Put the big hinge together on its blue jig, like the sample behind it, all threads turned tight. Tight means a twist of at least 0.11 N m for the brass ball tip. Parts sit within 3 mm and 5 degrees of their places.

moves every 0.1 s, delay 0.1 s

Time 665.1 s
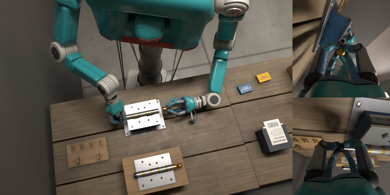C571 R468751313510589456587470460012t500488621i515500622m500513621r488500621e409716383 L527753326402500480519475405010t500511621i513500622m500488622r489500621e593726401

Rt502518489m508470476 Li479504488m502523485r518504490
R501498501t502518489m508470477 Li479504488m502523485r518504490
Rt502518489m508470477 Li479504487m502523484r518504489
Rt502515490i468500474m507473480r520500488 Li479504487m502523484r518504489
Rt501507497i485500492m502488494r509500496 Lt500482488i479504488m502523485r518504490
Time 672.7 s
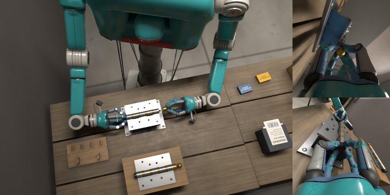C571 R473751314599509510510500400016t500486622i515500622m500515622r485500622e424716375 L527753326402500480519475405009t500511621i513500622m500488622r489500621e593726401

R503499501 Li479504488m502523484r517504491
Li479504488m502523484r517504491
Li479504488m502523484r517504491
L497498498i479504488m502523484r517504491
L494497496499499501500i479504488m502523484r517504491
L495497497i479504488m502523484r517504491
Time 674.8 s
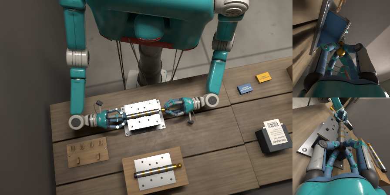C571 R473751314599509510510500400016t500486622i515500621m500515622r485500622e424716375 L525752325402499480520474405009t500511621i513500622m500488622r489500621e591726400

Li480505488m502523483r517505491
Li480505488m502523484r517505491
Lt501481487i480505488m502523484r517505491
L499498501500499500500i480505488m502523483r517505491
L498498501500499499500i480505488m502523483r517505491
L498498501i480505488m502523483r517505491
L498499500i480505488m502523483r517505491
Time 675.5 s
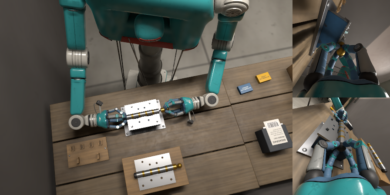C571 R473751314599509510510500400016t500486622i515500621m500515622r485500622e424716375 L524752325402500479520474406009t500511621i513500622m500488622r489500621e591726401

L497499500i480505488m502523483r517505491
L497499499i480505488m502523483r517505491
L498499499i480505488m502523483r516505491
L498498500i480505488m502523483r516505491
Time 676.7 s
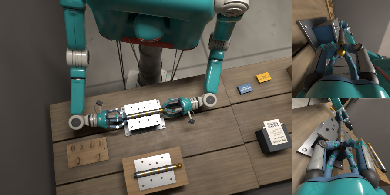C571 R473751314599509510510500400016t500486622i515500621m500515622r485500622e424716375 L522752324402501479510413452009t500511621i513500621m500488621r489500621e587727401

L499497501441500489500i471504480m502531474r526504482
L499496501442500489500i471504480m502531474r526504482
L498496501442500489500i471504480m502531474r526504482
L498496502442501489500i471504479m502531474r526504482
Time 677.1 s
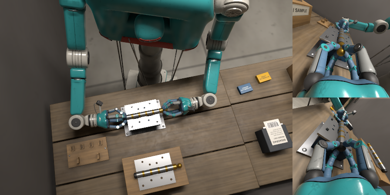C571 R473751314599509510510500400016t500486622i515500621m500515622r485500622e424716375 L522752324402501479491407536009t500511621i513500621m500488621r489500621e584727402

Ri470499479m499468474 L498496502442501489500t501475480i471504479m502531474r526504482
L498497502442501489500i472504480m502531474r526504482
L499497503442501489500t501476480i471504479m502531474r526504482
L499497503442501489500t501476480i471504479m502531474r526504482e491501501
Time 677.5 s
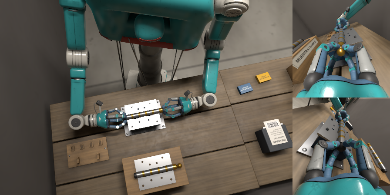C571 R473751314599509510510500400016t500486622i515500621m500515622r485500622e424716375 L522752324402501479479470593009t500511621i513500621m500488621r489500621e581727403

L499498502442501489500i471504479m502531474r526504482
L499498503442501489500t501476481i471504479m502531474r526504482
L499498503442502488500i471504479m502531474r526504482
L498498503444501488500i471504479m502531474r526504482
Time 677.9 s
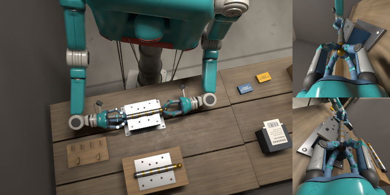C571 R473751314599509510510500400016t500486622i515500621m500515622r485500622e424717375 L522752324402500478482555582009t500511621i513500621m500488621r489500621e578728403

L498498503450501490500i471504479m502531475r526504482
L499498503461501492500i471504479m502530475r526504482
L499498503480501495500i471504479m502530475r526504482
Li471504479m502530475r526504482
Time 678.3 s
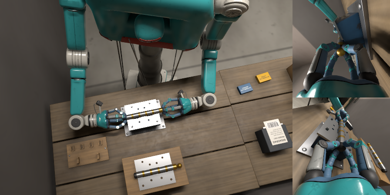C571 R473751314599509510510500400016t500486622i515500621m500515622r485500622e424716375 L522752324402500478494595531009t500511621i513500621m500488621r489500621e577728403

L499499503499501500500i471504479m502530475r526505482
Li471504479m502530475r526505482
L499498503501501500500i471504479m502530475r526505482
Li471504479m502530475r526505482
Li471504479m502530475r526505482
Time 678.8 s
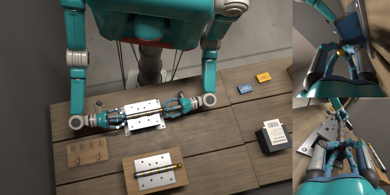C571 R473751314599509510510500400016t500486622i515500621m500515622r485500622e424716375 L522752324402500478494596529010t500512621i513500621m500488621r489500621e577728403

Lt500484489i481502489m501520486r517502490
Lt500497499i496501499m500504499r503501499
Lt500501500i501500500m500499500r499500500
Lt500502500i503500500m500498500r498500500
Lt500503500i504500500m500497500r497500500
L499499502t500506500i507500500m500493500r493500501
Lt500508500i507500501m500492501r491500501
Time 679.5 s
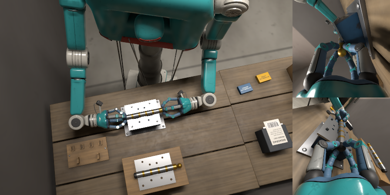C571 R473751314599509510510500400016t500486622i515500621m500515622r485500622e424716375 L522752325402500479494596529016t500515622i516500622m500486622r485500622e577728403

Lt500506501m500493501r491500501
Ri471499480m499467474r531499476 Lt500504501i504500501r493500501
Lr498500501
L501499500505500501500
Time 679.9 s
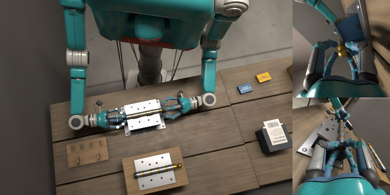C571 R473751314599509510510500400016t500486622i515500621m500515622r485500622e424716375 L521752325402501479494595529031t500522623i522500623m500478623r476500623e577728403

L502499500519500504500r501500500
L502499501534500507500
L502499501547500510500m500499500
L502499500555500511500
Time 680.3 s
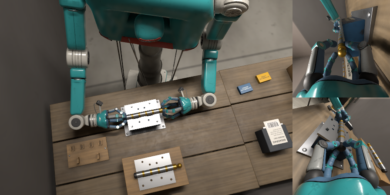C571 R473751314599509510510500400016t500486622i515500621m500515622r485500622e424717375 L522752325402501479487578561032t500523623i523500623m500478623r476500623e578728403

L502499500557500511500
L501499500557500512500
Ri471499480m499467474r531499476 L501499501557500512500
Ri471499480m499467474r531499476 L502499501558500512500
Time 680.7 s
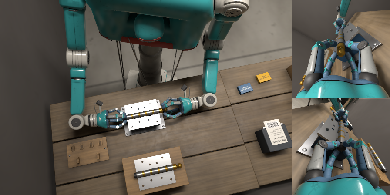C571 R473751314599509510510500400016t500486622i515500621m500515622r485500622e424717375 L522752325402500480480502598032t500523623i523500623m500477623r476500623e580728402

Ri471499480m499467474r531499476 L502499500558500512500e502500500
Ri471499480m499467474r531499476 L502499500558499512500
Ri471499480m499467474r531499476 L502499500557499512500
Ri471499480m499467474r531499476 L502499501557500512500
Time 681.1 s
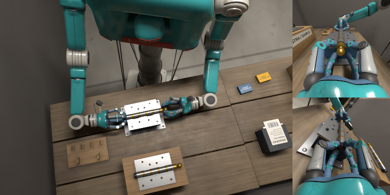C571 R473751314599509510510500400016t500486622i515500621m500515622r485500622e424717375 L523752325402500479486423563032t500523623i523500623m500477623r476500623e582727402

Ri471499480m499467474r531499476 L502499501558501512500
Ri471499480m499467474r531499476 L502499500558500512500
Ri471499480m499467474r531499476 L502499500557500511500
Ri471499480m499467474r531499476 L501499501557500511500
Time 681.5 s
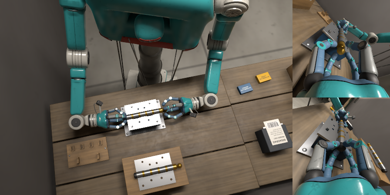C571 R473751314599509510510500400016t500486622i515500621m500515622r485500622e424717375 L524752325402500479504402482032t500523623i523500623m500477623r476500623e585727402

Ri471499480m499467474r531499476 L501498500557500512500
Ri471499480m499467474r531499476 L502499500555499512500
Ri471499480m499467474r531499476 L501499500550500510500
Ri471499480m499467474r531499476 L501499501539500508500
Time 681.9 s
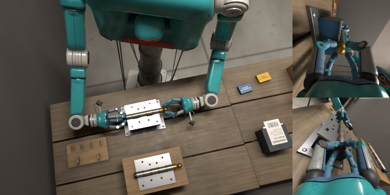C571 R473751314599509510510500400016t500486622i515500621m500515622r485500622e424717375 L524752325402500479518449416032t500523623i523500623m500477623r476500623e589727401

Ri471499480m499467474r531499476 L501498501520500504500
Ri471499480m499467473r531499476 L501499501506500501500
Ri471499480m499467473r531499476
Ri471499480m499467473r531499476
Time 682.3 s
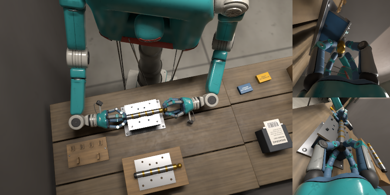C571 R473751314599509510510500400016t500486622i515500621m500515622r485500622e424717375 L524752325402500479520475405032t500523623i523500623m500477623r476500623e591726400

Ri471499480m499467474r531499476 Lt500493500i494500500m500506500r507500500
Ri471499480m499467473r531499476 Lt500489500i489500500m500511500r512500500
Ri471499480m499467473r531499476 Lt500493500i492500500m500508500r508500500
Ri471498480m499467473r531499476 Lt500491496i486500494m500513495r514500494
Ri471498480m499467473r531499476 Lt500483489i476500484m500523485r524500484
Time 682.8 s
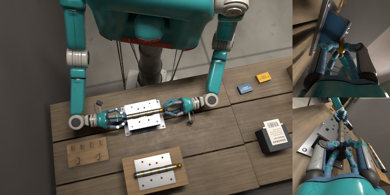C571 R473751314599509510510500400016t500486622i515500621m500515622r485500622e424717375 L524752325402500479520475405017t500515624i516500623m500484623r484500624e591726400

Ri471498480m499467473r531499476 Lt500477484i468500475m500531476r531500475
Ri471498480m499467473r531499476 L501499501494500499500t500477484i468500475m500531476r531500476
Ri471498480m499467473r531499476 L501499501481500496500
Ri471498480m498467473r531499476 L502499501466500493500m500530477
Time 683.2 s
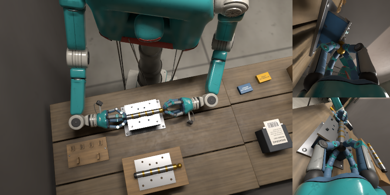C571 R473751314599509510510500400016t500486622i515500621m500515622r485500622e424717375 L524752325402500479520471406013t500513622i514500622m500487621r487500621e591726400

Ri471498480m498467473r531498476 L502498501453500491500t500479486i470500478m500529479r529500479
Ri471498480m498467473r531498476 L501498501446500489500
Ri471498481m498467473r531498476 L501499501443500488500t500478485i469500476m500530477r530500477
Ri471498481m498467473r531498476 L501499501442500488500
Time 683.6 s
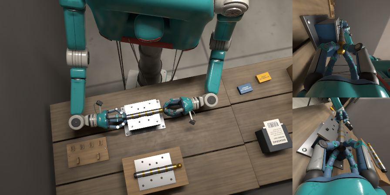C571 R473751314599509510510500400016t500486622i515500621m500515622r485500622e424717375 L524752325402500479512419443013t500513622i514500622m500487621r487500622e588727401

Ri471498481m498467473r531498476 L501499501442500488500t500479485i470500477m500529478r529500478
Ri471498481m498467473r531498476 L502498500442501489500t500485490i477500485m500522486r521500486
Ri471498481m498467473r531498476 L501498501442501488500t500483489i474500482m500525483r524500483
Ri471498481m498467473r531498476 L501499500442500488500t500480487i471500479m500528480r527500480
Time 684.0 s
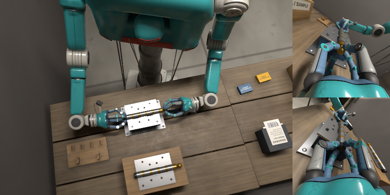C571 R473751314599509510510500400016t500486622i515500621m500515622r485500622e424717375 L524752325402500479494404526013t500513622i514500622m500487621r487500622e585727402

Ri471498481m498467473r531498476 L501499501443500489500
Ri471498481m498467473r531498476 L501498501443500489500t500484490i476500484m500523485r523500485
Ri471498481m498467473r531498476 L501498501442500488500t500485491i477500485m500522486r521500486
Ri471498481m498467473r531498476 L501498501442500488500e492500500
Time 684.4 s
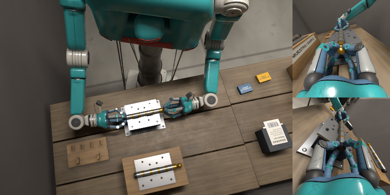C571 R473751314599509510510500400016t500486622i515500621m500515622r485500622e424717375 L523752325402500479481459589013t500513622i514500622m500487621r487500622e582727402

Ri471498481m498467473r531498476 L501499501442501488500
Ri471498481m498467473r531498476 L501499500442501488500t500482489i474500482m500525483r525500483
Ri471498481m498467473r531498476 L501498501442500488500t500484491i477500485m500522486r522500486
Ri471498481m498467473r531498476 L501498501445500489500
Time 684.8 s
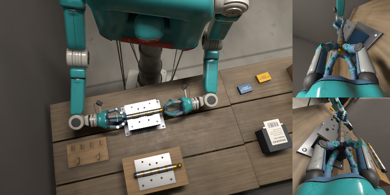C571 R473751314599509510510500400016t500486622i515500621m500515622r485500622e424716375 L524752325402501480482546587013t500513622i514500622m500487621r487500622e579727402

Ri471498481m498467473r531498476 L501499501450500490500
Ri471498481m498467473r531498476 L501499501461500492500t500482488i474501482m500525483r525501483
Ri471498481m498467473r531498476 L501498501480500496500t500484490i477501485m500522486r521501486
Ri471498481m498467473r531498476 L501498501494500499500i477501485
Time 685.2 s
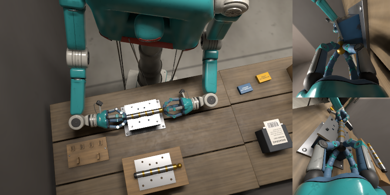C571 R473751314599509510510500400016t500486622i515500622m500515622r485500622e424716375 L523752325402501479493594534013t500513622i514500622m500487621r487500622e578727403

Ri471498481m498467473r531498476 Lt500482488i474501482m500525483r525501483
Ri471498481m498467473r531498476 Li474501482r525501483
Ri472498481m498467473r531498476 Lt500489494i484501491m500515492r515501492
Ri472498481m498467473r531498476 Lt500498499i497500499m500503499r503500499
Ri472498481m498467473r531498476 Lt500501500i501500500m500499500r499500500
Ri472498481m498467473r531498476 Lt500502500i502500500m500498500r498500500
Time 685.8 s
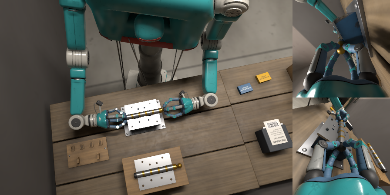C571 R473751314599509510510500400016t500486622i515500621m500515622r485500622e424716375 L524752325402501479494595529015t500514622i515500622m500486622r486500622e578727403

Ri472498481m498467473r531498476 Lt500503500i503500500m500497500r497500500
Ri472498481m498467473r531498476 Lt500505500i505500500m500494500r494500500
Ri472498481m498467473r531498476 Lt500506500i506500500r493500500
Ri472498481m498467473r531498476 Li505500501m500495501
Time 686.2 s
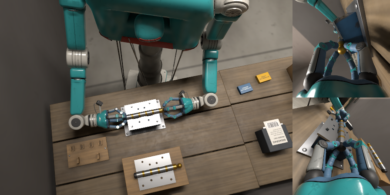C571 R473751314599509510510500400016t500486622i515500621m500515622r485500622e424716375 L524752325402501479494595529024t500519622i518500622m500482622r481500622e578727403

Ri472498481m498467473r531498476
Ri472498481m498467473r531498476 Lt500501501i502500501m500498501r499500501
Ri472498481m498467473r531498476 L501499500505500501500
Ri472498481m498467473r531498476 L501499500519500504500m500499500
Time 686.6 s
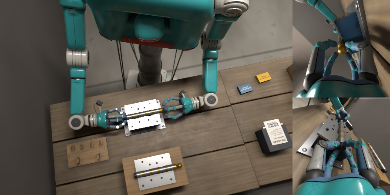C571 R473751314599509510510500400016t500486622i515500621m500515622r485500622e424716375 L524752325402501479494595530031t500523623i522500623m500478623r477500623e578727403

Ri472498481m498467473r531498476 L501499500534500507500m500499500
Ri472498481m498467473r531498476 L500499501547500510500
Ri472498481m498467473r531498476 L500499501554500511500
Ri472498482m498467473r531498476 L500499501557500512500
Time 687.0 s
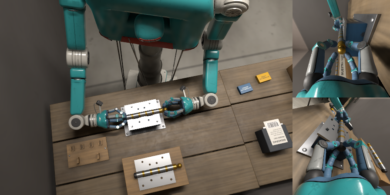C571 R473751314599509510510500400016t500486622i515500621m500515622r485500622e424716375 L524752325402500479484563576032t500523623i523500623m500477623r477500623e579727403

Ri472498482m498467473r531498476 L501499500558500512500
Ri472498482m498467473r531498476 L501499500558500512500e502500499
Ri472498481m498467473r531498476 L501499500557500512500
Ri472498482m498467473r531498476 L500499501557500512500
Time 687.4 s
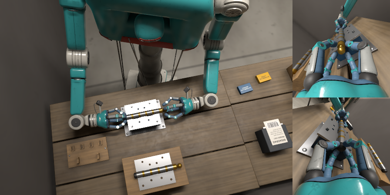C571 R473751314599509510510500400016t500486622i515500622m500515622r485500622e424716375 L524752325402500479480479596032t500523623i523500623m500477623r477500623e581727402

Ri472498482m498467473r531498476 L500499501557500511500
Ri472498482m498467473r531498476 L500498501557500512500
Ri472498482m498467473r531498476 L501498500558500512500
Ri472498482m498467473r531498476 L501499500558500512500
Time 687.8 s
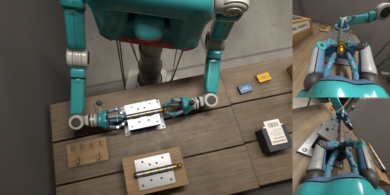C571 R473751314599509510510500400016t500486622i515500622m500515622r485500622e424716375 L524752325402500479490411545032t500523623i523500623m500477623r477500623e583727402

Ri472498482m498467473r531498476 L501499501557500512500
Ri472498482m498467473r531498476 L501499501557500511500
Ri472498482m498467473r531498476 L501499501558500511500
Ri472498482m498467473r531498476 L500498500558499512500
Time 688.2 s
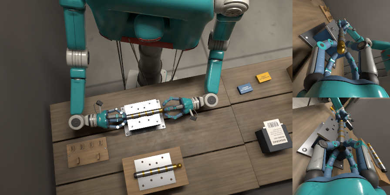C571 R473751314599509510510500400016t500486622i515500622m500515622r485500622e424716375 L524752325402500480508408461032t500523623i523500623m500477623r477500623e586727401

Ri472498482m498467473r531498476 L500499500555499511500
Ri472498482m498467473r531498476 L501499501550500510500
Ri472498482m498467473r531498476 L501499501539500508500
Ri472497482m498467473r531498476 L500499500520500505500
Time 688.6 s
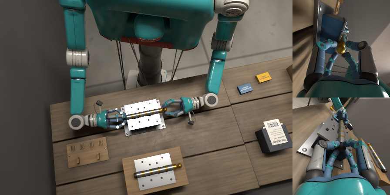C571 R473751314599509510510500400016t500486622i515500622m500515622r485500622e424716375 L524752325402501479519464409032t500523623i523500623m500477623r477500623e590726401

Ri472497482m498467473r531498476
Ri472497482m498467473r531498476
Ri472497482m498467473r531498476
Ri472497482m498467473r532498476 Lt500492500i493500500m500506500r507500500
Ri472497482m498467473r532498476 Lt500493499i494500499r506500499
Ri472497482m498467473r532498476 Lt500490496i485500494m500514495r515500494
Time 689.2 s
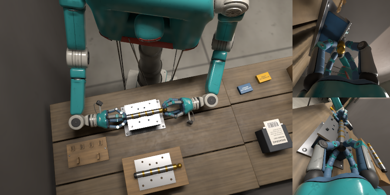C571 R473751314599509510510500400016t500486622i515500622m500515622r485500622e424716375 L524752325402500479520474405030t500521624i522500623m500478623r478500624e591726400

Ri472497482m498467473r531498476 Lt500495500i495500500m500504500r505500500
Ri472497482m498467473r532498476 Lt500499501i502500501m500503501
Ri472497482m498467473r532498476 Lt500494497i490500495m500510496r509500496
Ri472497482m498467473r532498476 Lt500484489i475500484m500524484r523500484
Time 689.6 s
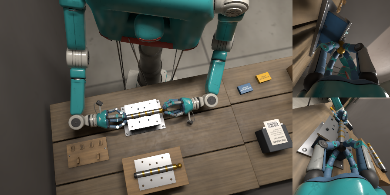C571 R473751314599509510510500400016t500486622i515500622m500515622r485500622e424716375 L524752324402500479520474405017t500515623i516500623m500484623r485500623e591726400

Ri472497482m498467473r532498476 Lt500482487i472500480m500527480r526500480
Ri472497482m498467473r532498476 L501499501495500499500t500485490i477500485m500522485r521500485
Ri472497482m498467473r532498476 L502499501481500496500t500486491r521500486
Ri472497482m498467473r532498476 L502498501466500493500t500484490i476500484m500523484r522500484
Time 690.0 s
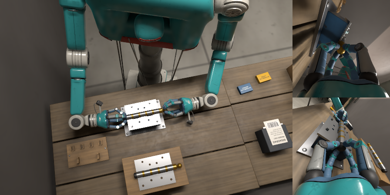C571 R473751314599509510510500400016t500486622i515500622m500515622r485500622e424716375 L523752325402500479520471406013t500513621i514500621m500487622r487500621e591726400

Ri472497482m498467473r532498476 L501498501453500490500t500482488i473500481m500526481r525500481
Ri472497482m498467473r532498476 L501499501445500489500t500480487i471500478m500529478r528500479
Ri472497482m498467473r532498476 L502499501442500489500t500479485i469500476m500530476r529500477
Ri472497482m498467473r532498476 L502498501442500489500
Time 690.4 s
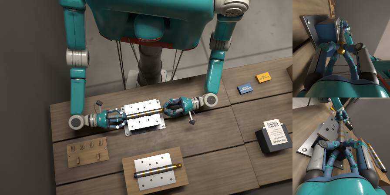C571 R473751314599509510510500400016t500486622i515500622m500515622r485500622e424716375 L523752325402501479512418444013t500513621i514500621m500487622r487500621e588727401

Ri472497482m498467473r532498476 L501498501443500488500
Ri472497482m498467473r532497476 L502499500443500488500
Ri472497482m498467473r532497476 L502499501442501488500
Ri472497482m498467472r532497475 L501498501442501488500e490501501
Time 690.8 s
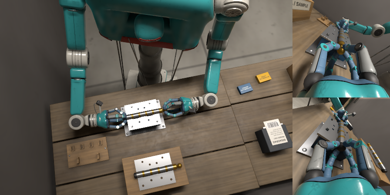C571 R473751314599509510510500400016t500486622i515500622m500515622r485500622e424716375 L523752325402501479494404526012t500513621i514500621m500487621r487500621e584727402

Ri472497482m498467472r532497475 L501498501442500489500
Ri472497482m498467472r532497475 L502499501442500489500
Ri472497482m498467473r532497476 L501499501442500488500
Ri472497482m498467472r532497475 L501498500442501488500
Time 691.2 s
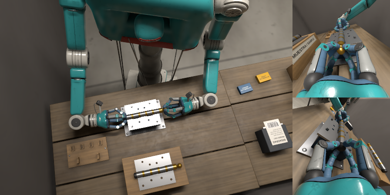C571 R473751314599509510510500400016t500485622i515500622m500515622r485500622e424716375 L523752325402500479481460589012t500513621i514500621m500487621r487500621e581727402

Ri472497482m498467472r532497475 L502498501443501488500
Ri472497482m498467472r532497475 L501499501443500488500
Ri472497482m498467472r532497475 L501499501442500489500
Ri472497482m498467472r532497475 L501498501444501489500
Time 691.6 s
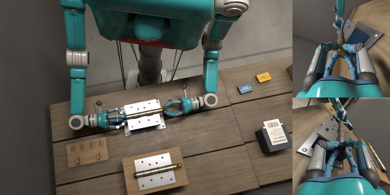C571 R473751314599509510510500400016t500486622i515500622m500515622r485500622e424716375 L523752324402501479482545587012t500513621i514500621m500487621r487500621e579727403

Ri472497482m498467472r532497475 L501498501450500490500
Ri472497482m498467472r532497475 L501498501461500492500
Ri472497482m498467472r532497475 L501498501479500496500
Ri472497482m498467472r532497475
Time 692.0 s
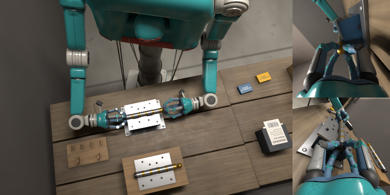C571 R473751314599509510510500400016t500486622i515500622m500515622r485500622e424716375 L523752324402500479493594534012t500513621i514500621m500487621r487500621e578728402

Ri472497482m498467472r532497475
Ri472497482m498467472r532497475 Lt500480487
Ri472497482m498467472r532497475 Lt500487493i480500488m500520488r519500488
Ri472497482m498467472r532497475 Lt500498499i496500499m500504499r504500499
Ri472497482m498467472r532497475 Lt500501500i501500500m500499500r499500500
Ri472497482m498467472r532497475 L501499501t500502500i502500500m500498500r498500500
